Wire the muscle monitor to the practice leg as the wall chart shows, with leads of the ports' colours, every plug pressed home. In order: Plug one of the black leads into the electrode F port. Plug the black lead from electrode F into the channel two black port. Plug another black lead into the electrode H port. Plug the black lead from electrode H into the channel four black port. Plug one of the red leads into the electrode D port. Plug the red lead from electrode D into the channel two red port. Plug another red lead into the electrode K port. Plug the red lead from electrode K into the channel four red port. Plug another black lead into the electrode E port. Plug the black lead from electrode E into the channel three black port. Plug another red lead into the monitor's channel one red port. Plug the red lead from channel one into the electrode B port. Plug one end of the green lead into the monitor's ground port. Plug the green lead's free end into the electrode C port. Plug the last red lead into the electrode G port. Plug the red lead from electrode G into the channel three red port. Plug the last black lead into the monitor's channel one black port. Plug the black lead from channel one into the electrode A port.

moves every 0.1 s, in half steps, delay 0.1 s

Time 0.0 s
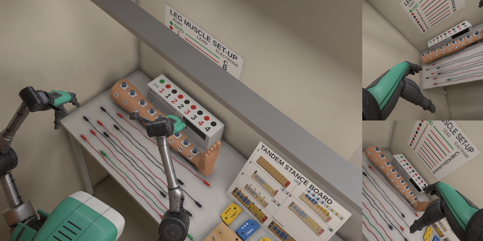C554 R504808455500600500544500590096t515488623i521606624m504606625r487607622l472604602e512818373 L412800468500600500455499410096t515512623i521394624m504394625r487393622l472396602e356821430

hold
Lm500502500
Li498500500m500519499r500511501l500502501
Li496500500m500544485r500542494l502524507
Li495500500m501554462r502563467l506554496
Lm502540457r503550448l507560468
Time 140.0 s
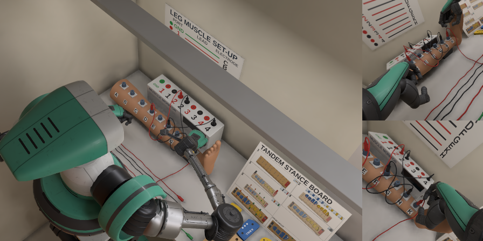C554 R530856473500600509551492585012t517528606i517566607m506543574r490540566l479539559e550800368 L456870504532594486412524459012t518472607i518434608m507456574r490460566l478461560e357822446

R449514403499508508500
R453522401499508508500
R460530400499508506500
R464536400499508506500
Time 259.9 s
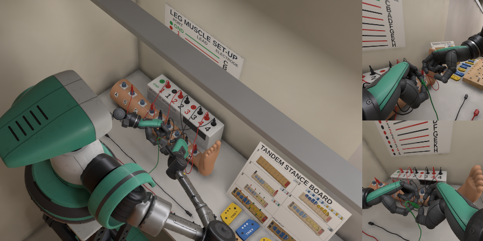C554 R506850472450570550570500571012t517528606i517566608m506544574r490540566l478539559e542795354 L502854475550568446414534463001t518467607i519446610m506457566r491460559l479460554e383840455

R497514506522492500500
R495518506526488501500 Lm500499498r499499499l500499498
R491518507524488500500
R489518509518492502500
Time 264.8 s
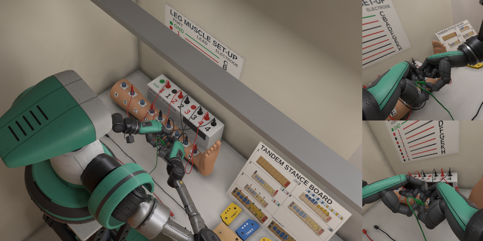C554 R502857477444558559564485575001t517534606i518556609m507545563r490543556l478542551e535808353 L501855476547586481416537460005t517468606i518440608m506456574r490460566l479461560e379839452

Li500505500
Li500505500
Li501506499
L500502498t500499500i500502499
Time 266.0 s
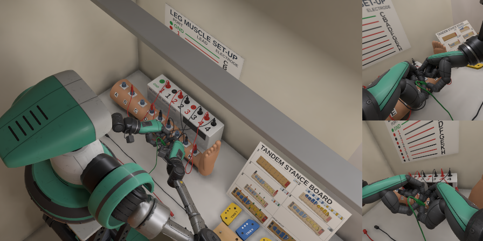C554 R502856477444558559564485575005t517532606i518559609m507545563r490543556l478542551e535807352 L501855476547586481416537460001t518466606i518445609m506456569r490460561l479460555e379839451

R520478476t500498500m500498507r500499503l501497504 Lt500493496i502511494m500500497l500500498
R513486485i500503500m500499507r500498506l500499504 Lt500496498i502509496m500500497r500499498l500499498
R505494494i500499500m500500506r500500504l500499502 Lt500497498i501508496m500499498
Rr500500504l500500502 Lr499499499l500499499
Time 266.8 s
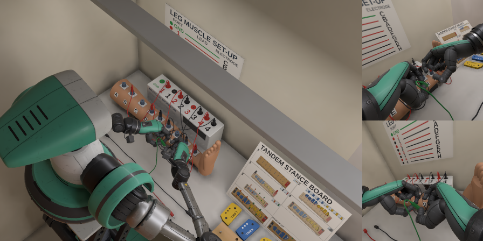C554 R506852472444558559564484575011t517528606i517566608m507543574r490541564l479539557e536803347 L501855476547586482416537460001t518466607i518445610m507455564r490458557l478459552e379839451

R496512463487500493500r500499501l500500502 L470494541499486508500m500500499r500500499
R489524445479498488500 L452492564499480512500i503514491
R483536430471498483500 L442490583501474514500
R477544425470498481500 L439490593500472516500t501490494r500499499l500499499
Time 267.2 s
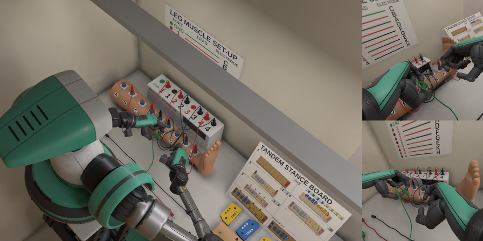C554 R505856463448568552563488577011t517528606i517566608m507543574r490540566l478539559e538797345 L494854486543589486419532451001t517466607i519445610m507455563r490458557l478459552e377839451

R473550427470498481500 L444488599498470516500t501487493i503516490
R473550431470496483500e503484490 L452488602498470516500t502485492i504517488
R475542445475496486500e502492498 L461490607500470518500t502483490i504519486
R486528462483498490500 L469492610500470518500t503481488i505521484
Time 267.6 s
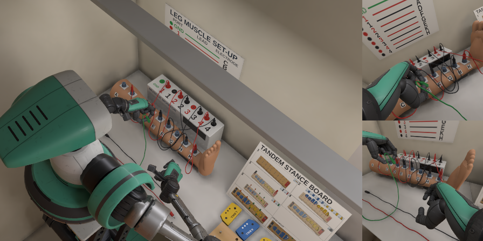C554 R500867448457583535560497580011t517528606i517566608m507543574r490540566l478539559e538793341 L483852506535593494428523435001t517466607i518445610m507455563r490457556l478458551e377838454

R492518479490500495500 L481492613500470518500t503479487i506522482
L491492614500470516500t503478486i506523481
R498502498498500500500 L503494615500470516500
L513496614500470516500
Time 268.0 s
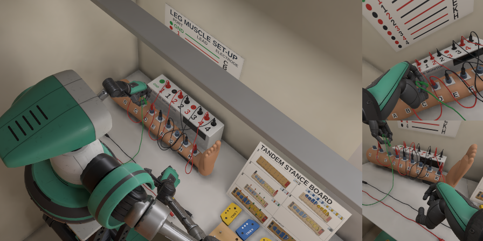C554 R498870444460587530560500580011t517528606i517566608m507543574r490540566l478539559e538793341 L479851530525597500441515421001t518466607i518445610m507455563r490457556l478458551e386839464

L525498613500470516500
L536500610500470516500
L546502605500472518500
L555506600502472518500e583448578
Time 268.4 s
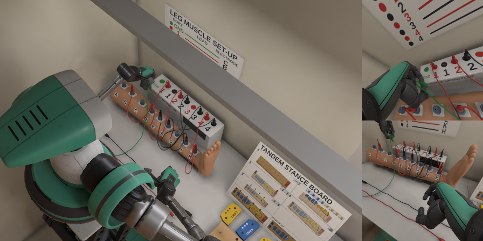C554 R498870444460587530560500580011t517528606i517566608m507543574r490540566l478539559e538793341 L484851553513599503457508410001t518466607i518445610m507455563r490457556l478458551e402836478

L556514588503474514500e576444570
L549524571503476512500e565446553
L538524544501484508500e545458535
L520520522e518476522
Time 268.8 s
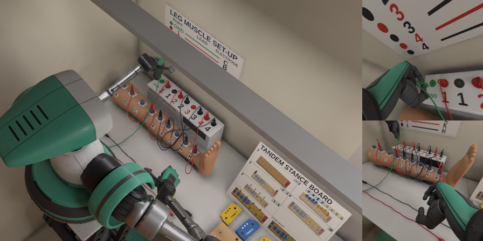C554 R498870444460587530560500580011t517528606i517566608m507543574r490540566l478539559e538793341 L494855569502600504472504404001t518466607i518445610m507455563r490457556l478458551e419825491

L505514509e501492508
R498498500 L500506500502500500500t502480487i505522483e498500502
Lt502484491i504518487m500499499r500500499
Lt501489494i503514491l500500499
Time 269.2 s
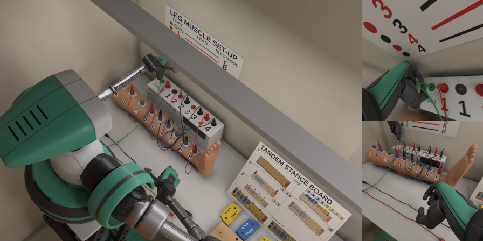C554 R498870444460587530560500580011t517528606i517566608m507543574r490540566l478539559e538793341 L495857571500600505474504404001t518466607i519445610m507455563r490457556l478458551e421821494

L502500500
L502504500t501488493i503515490
L504512496l501500501
L504518496
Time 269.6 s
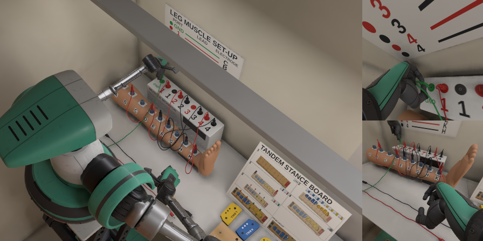C554 R498870444460587530560500580011t517528606i517566608m507543574r490540566l478539559e538793341 L496857571501600505474505404002t518466607i519445610m507454562r490457555l478458550e421822494

L502516498
L498510502
L498506504
L498506504
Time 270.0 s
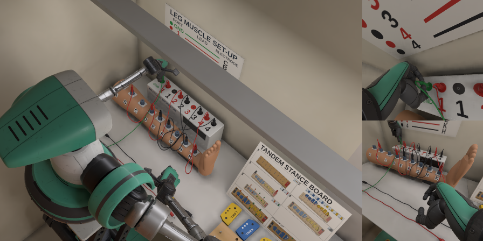C554 R498870444460587530560500580011t517528606i517566608m507543574r490540566l478539559e538793341 L496860571500600505474505404002t517466607i519445610m507454562r490457555l478458551e421822494

L500506500
L500510498
L500512498
L500514498500500502500t502486492i504517488m500501501
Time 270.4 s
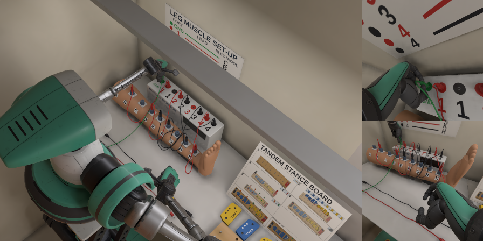C554 R498870444460587530560500580011t517528606i517566608m507543574r490540566l478539559e538793341 L496862571501600505474505404002t517466607i519445610m507454562r490457555l478458551e421822494

Lt502483490i504520485
Lt503481488i505521483
Lt503479486i506523481
Lt503477485i506525479
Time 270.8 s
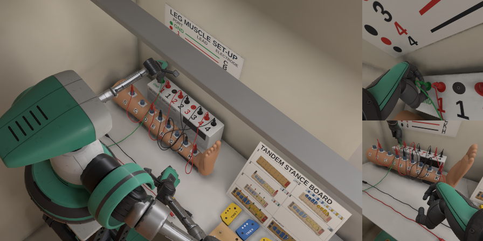C554 R498870444460587530560500580011t517528606i517566608m507543574r490540566l478539559e538793341 L496862571500600505474505404001t517466607i519445610m507455563r490457555l478458551e421822494

L500508500t503476484i506526478
L500516500
L502524500
L502532500
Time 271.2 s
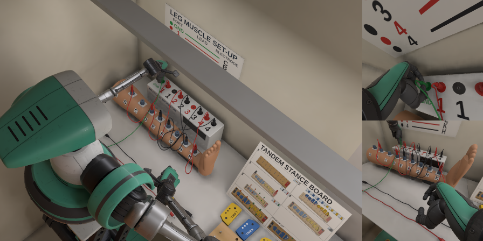C554 R498870444460587530560500580011t517528606i517566608m507543574r490540566l478539559e538793341 L496863571500600506474505404001t517466606i519445610m507455563r490457555l478458551e422822494

L502536500
L500536500
L500528500
L500518500
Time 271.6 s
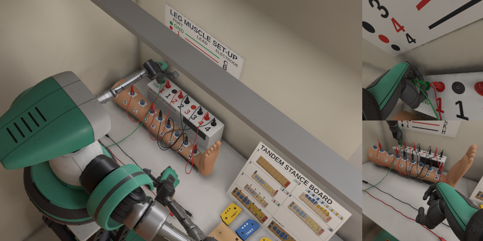C554 R498870444460587530560500580011t517528606i517566608m507543574r490540566l478539559e538793341 L496864571501600506474506404001t516466606i519445610m507455563r490457555l478458551e422822493

L502512500
L502510500
hold
hold
L502506500
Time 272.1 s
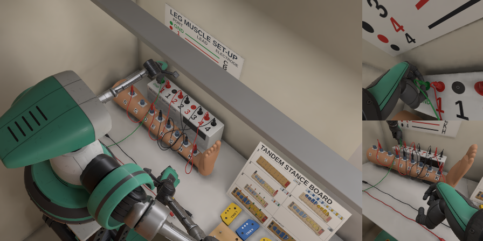C554 R498870444460587530560500580011t517528606i517566608m507543574r490540566l478539559e538793341 L496864571500600505474505404000t516466606i519445610m507455563r490457555l478458551e422822493

L502502500i506525479l500501500
Lt503482491i504518485m500500502r500501502l500501501
L502500500t502495497i501503494m500501507r500502506l501502505
Lt501505499i499491497m500501507r500501506l501502506
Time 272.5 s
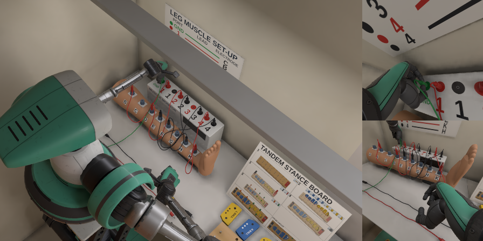C554 R498870444460587530560500580011t517528606i517566608m507543574r490540566l478539559e538793341 L496864571500600505474505404000t516466607i519445610m507455563r490457556l478458551e422822493

Lt501507500i498489498r500502508
L502500502t501507501i498489500m500500502r500501505
Li499494501m500500502r500501503l500500502
Lt501500500m500500502r500500501
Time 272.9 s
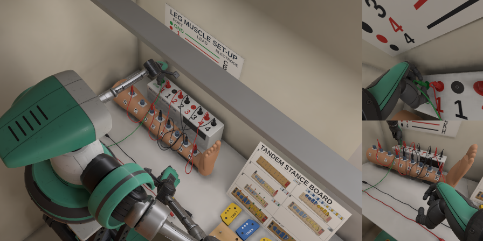C554 R498870444460587530560500580011t517528606i517566608m507543574r490540566l478539559e538793341 L496864571500600505474505404010t517472606i518437607m507456570r490460565l479460557e422822493

Lt500499500i499496501m500500503l500500502
hold
hold
L501496506498504500500
L499494506494508499500t500497499i500501500
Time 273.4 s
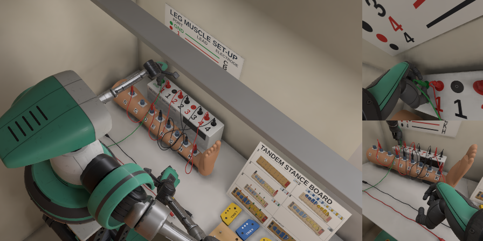C554 R498870444460587530560500580011t517528606i517566608m507543574r490540566l478539559e538793341 L496864571500600505474505404011t518472607i517435608m507457574r490460566l478460559e422822493

L499492506492510499500t500495499i501504500
L501492506492508501500t500495500i501505500
Li501505500
Lt500502500i500505500
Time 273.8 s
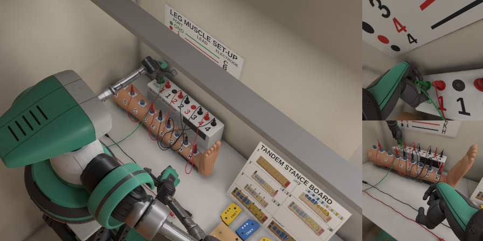C554 R498870444460587530560500580011t517528606i517566608m507543574r490540566l478539559e538793341 L496863571500600501469501405004t517468606i518440608m507457574r490460566l478460559e421821494

L502498502500502500500t500503500i500505501
Li500505500
Li501505500
Lt501492497i502506496m500500499r500500499
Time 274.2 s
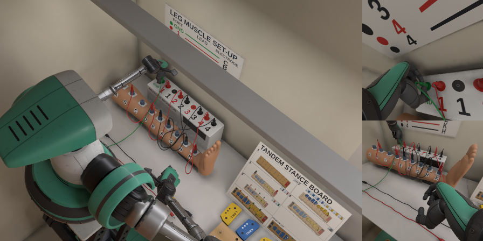C554 R498870444460587530560500580011t517528606i517566608m507543574r490540566l478539559e538793341 L496863572500600501468501405004t517470607i519446608m507457574r490460566l478460559e421821495

Lt502483492i503512491m500500497r500500497l501500498
Lt503478488i504517486
Lt503478487i504520485m500500497r500500497l501500497
Lm500500497r500500497
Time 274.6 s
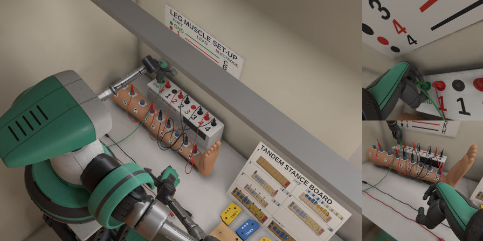C554 R498870444460587530560500580011t517528606i517566608m507543574r490540566l478539559e538793341 L496863571500600501468501405001t518467607i519445609m507457571r490460563l479460557e421821495

Li505521484m500500497r500500497l500500498
Lt502479486m500500497r500500497l500500498
Lt502478485i505522482m500500497r500500497l500500498
L500510502t503477484i506523481m500500497l500499498
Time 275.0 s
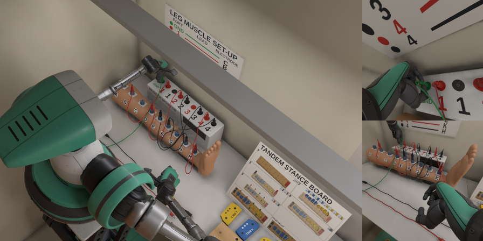C554 R498870444460587530560500580011t517528606i517566608m507543574r490540566l478539559e538793341 L496863571500600501468501405001t518466607i519445609m507456567r490460560l479460554e421821495

L500518502m500500497r500499498l500499498
L500526504m500499498l500499498
L502532504
L502532504t503477484m500499499r499499499l500499499
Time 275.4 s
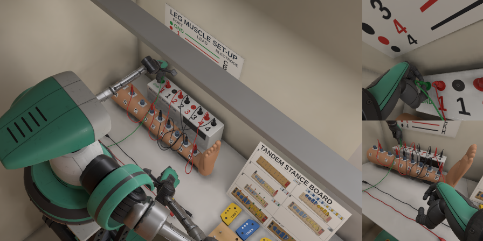C554 R498870443460587530560500580011t517528606i517566608m507543574r490540566l478539559e538793341 L496863571501600501468502405001t518466607i519445609m507456564r490459557l478459552e421821495

hold
L502522504
L500514504r500498499
L500512504
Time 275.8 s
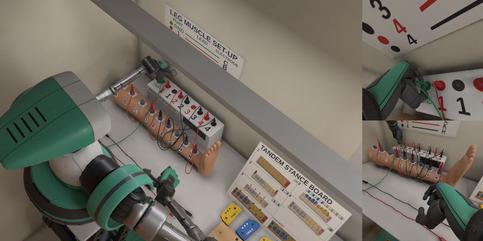C554 R498870444460587530560500580011t517528606i517566608m507543574r490540566l478539559e538793341 L496863571501600501468501405001t518466607i519445609m507455563r490459557l478458551e422821495

hold
hold
L502504504
L502498504t502482489i504519486
Lt500493496i501507496
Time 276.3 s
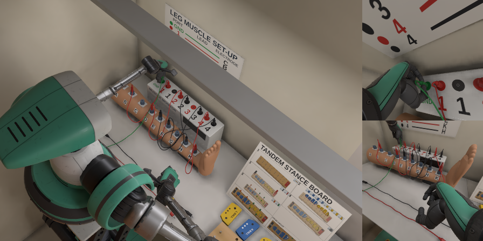C554 R498870444460587530560500580011t517528606i517566608m507543574r490540566l478539559e538793341 L496863571500600501468501405001t518466607i518445609m507455563r490457556l478458551e422821495

L502498504t500501500i500499500
L502498504
Lt500502500i500498500
Lt500503500i500497500
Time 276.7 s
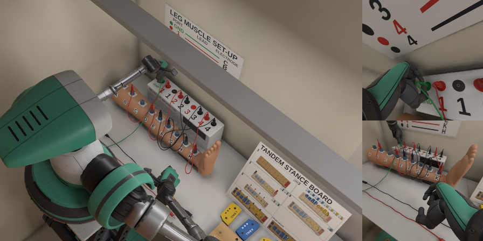C554 R498870444460587530560500580011t517528606i517566608m507543574r490540566l478539559e538793341 L496863572500600501468501405003t518468608i518444610m507455563r490457556l478458551e422821495

Lt500505499i499493499m500500502r500501501l500501501
Lt499508499i498488499m500501505r500501502l500500503
Lt499505499i498487499m500500506r500502506l500501504
Lt500500499i499488499m499500506r500501504l501503504
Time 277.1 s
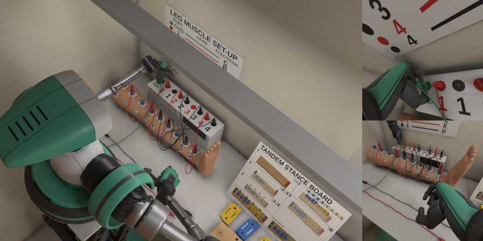C554 R498870444460587530560500580011t517528606i517566608m507543574r490540566l478539559e538793341 L496863571500600501468501405011t518474607i518441608m507456565r490458557l478459552e421821495

Lt500496500i498489500m499500506r500503504l501502504
L505494511498500500500m500501504r500502503l501501504
Lt500498500i498490501m500501503r500501503
hold
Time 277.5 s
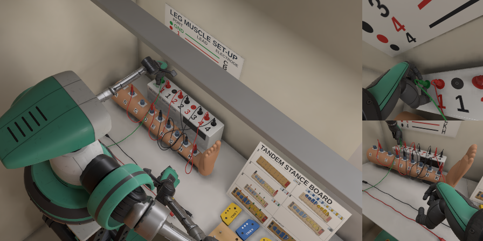C554 R498870444460587530560500580011t517528606i517566608m507543574r490540566l478539559e538793341 L495864570500600501468501405012t517473607i518436606m506456573r490461563l479461558e421821494

Li498490501m500500501r500499501l500500501
Lr500499501
L507494515500498500500i498490501r500499501
L507492515500496500500t500497500i499497502
L507492515498496500500t500495500i500502501r500500501
L507492515496496502500i500504501
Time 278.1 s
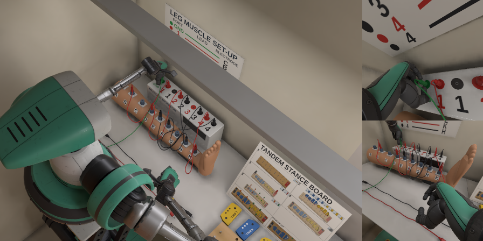C554 R498870444460587530560500580011t517528606i517566608m507543574r490540566l478539559e538793341 L495864570500600501469501405010t517471606i518435607m506457574r490460565l479461560e421822494

Lt500497500i500504500
L505498509t500502500i500504501
L503500506498500500500i500504500
Li500504500
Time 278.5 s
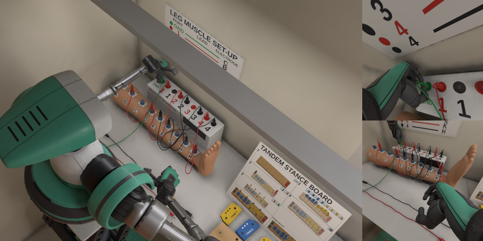C554 R498870444460587530560500580011t517528606i517566608m507543574r490540566l478539559e538793341 L496863572500600500471500404004t517470607i519444607m506457574r490460566l479461560e422820495

Li501505500
hold
Li500502500
L502500500t501490496i501507495m500500499r500500499l500500499
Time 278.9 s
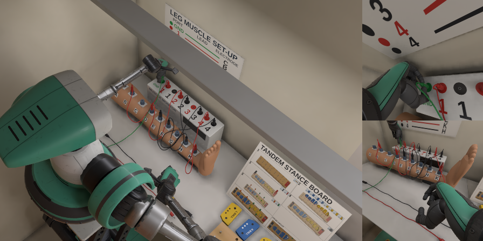C554 R498870444460587530560500580011t517528606i517566608m507543574r490540566l478539559e538793341 L496863572500600500471500404004t517471607i519448608m506457574r490460566l479461560e423820495

Lt502482491i503514489m500500497r500500497l501500497
Lt503476486i505519484
Lt503477485i505521483m500500497r500500497l501499497
Lt503477485m500500497r500500497l501499497
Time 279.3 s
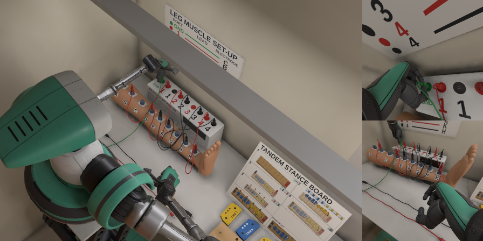C554 R498870444460587530560500580011t517528606i517566608m507543574r490540566l478539559e538793341 L496863572500600500471500404002t517468608i519447609m506457571r490460563l479461557e423820495

L502504504t504475483i506523481m500500497r500500497
L501510506t504474482i506524479m500500497r500500497l500500498
L503518506t504474481m500500497r500500497l500500498
L503526508m500500497l500500498
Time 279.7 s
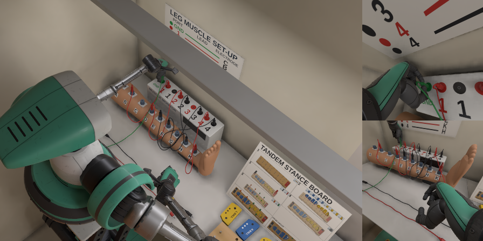C554 R498870444460587530560500580011t517528606i517566608m507543574r490540566l478539559e538793341 L496862572501600500471500404001t517468608i519447610m507457568r490460560l479460554e423820495

L503532510
L503534510m500500497r499499499l500499499
L503532510
L503522510
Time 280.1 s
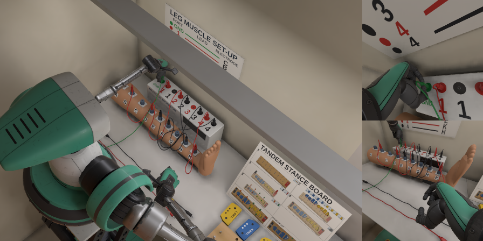C554 R498869443460587530560500580011t517528606i517566608m507543574r490540566l478539559e538793341 L496863572501600500471501404001t517468608i519447609m507457564r490460558l479460552e423819495

L503512510m500498499r500499499l500499499
hold
hold
Lr500498499
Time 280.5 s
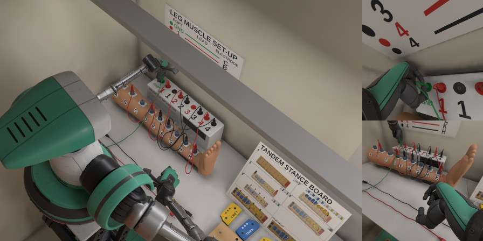C554 R498870444460587530560500580011t517528606i517566608m507543574r490540566l478539559e538793341 L496863572500600500471500404002t517468608i519447610m507455563r490459557l478458551e423820495

L503512510
L503510510
L505502511
L505496513t504474482
L505494513t503480486i504517485m500501503r500501502l500501501
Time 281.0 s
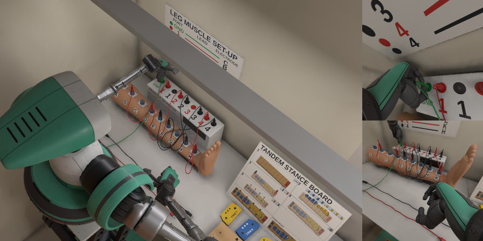C554 R498870444460587530560500580011t517528606i517566608m507543574r490540566l478539559e538793341 L496862572500600499471500404002t517468609i519447610m507455563r490457556l478458551e423820495

Lt502492494i501501494m500502507r500501504l500501503
Lt501502498i499488498m500500507r500503507l501503506
Lt501504498i498486499m500500504r500502507l501502507
Lt501505499i498485500m500500502r500501505
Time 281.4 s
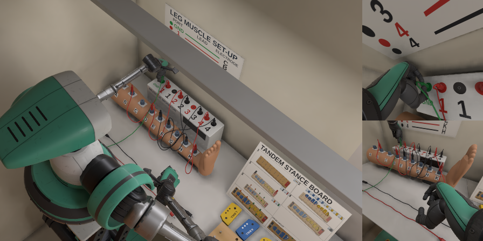C554 R498870444460587530560500580011t517528606i517566608m507543574r490540566l478539559e538793341 L496863572500600499471499404002t517468608i519446607m507456569r490459560l478460554e423820495

Lt500504499i497484501m500500502
Lt500501500i498483502r500500502
Lt500499499i497482502m499500502r500500501
Lt500498500i497481502m499500502
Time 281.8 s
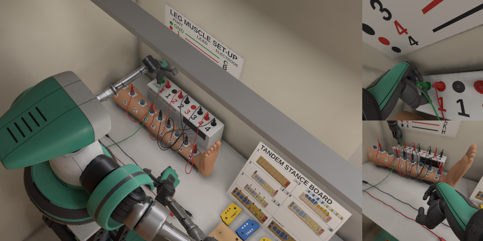C554 R498870443460587530560500580011t517528606i517566608m507543574r490540566l478539559e538793341 L496863571500600500471500404010t518473607i519442605m507456571r490460565l479461559e423820495

Li497481502
Li497481502m500500502
Li497481502
L510488523i497481502
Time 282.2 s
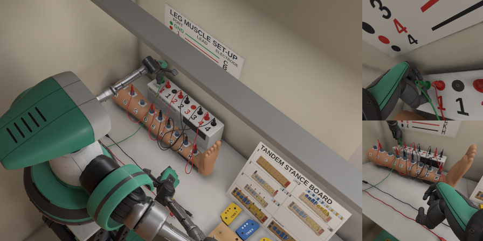C554 R498870443460587530560500580011t517528606i517566608m507543574r490540566l478539559e538793341 L496863571500600500471500404010t518472607i518438606m506456573r490460566l479461559e422821495

hold
Li498481501
hold
L512488525t500497500i499494501
L512488525498502502500t500495500i500503501
Lt500495500i501504500
Lt500498500i501504501
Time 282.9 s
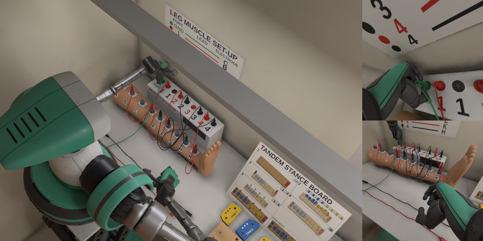C554 R498870443460587530560500580011t517528606i517566608m507543574r490540566l478539559e538793341 L496863571501600501471501404006t518469607i518440608m506456574r490460566l479461559e423820495

Lt500501499i500504501
Li500503501
Lt500498498i500499500
L507500507t501488494i502506496m500500499r500500499l500499499
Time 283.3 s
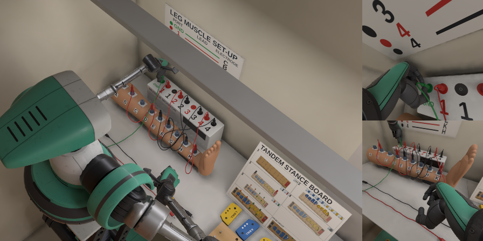C554 R498870444460587530560500580011t517528606i517566608m507543574r490540566l478539559e538793341 L496862573500600501471501404005t518472608i519449608m506456574r490460566l479461559e423820496

Lt502479490i503512491m500500497r500500497l500500498
Lt502474484i503517486l501500497
Lt502474483i502518485m500500497r500500497l501499497
Lt503474483i504520484m500500497r500500497l501499497
